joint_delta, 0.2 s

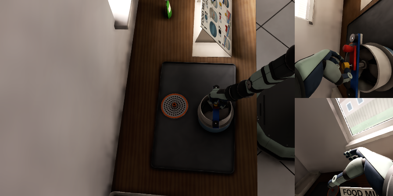R joints 149 21 -7 111 -58 12 25, 553 -108 1154, 14 97 -20, 99 -12 8, 81, tips 13 -10 103, 18 89 104, 3 90 105, -11 90 102. L joints 153 16 -10 130 -6 20 -57, 477 288 939, 19 34 -92, -87 50 0, 7, tips 15 -25 91, 16 -51 92, 5 -38 53, -8 -36 47. Torso joints 696. Base. Camera 494 952 2463, 16 -40 -90, -99 -11 -13

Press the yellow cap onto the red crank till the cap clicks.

L487503502499498511497493t502484491i502515491r500500500 B500500500
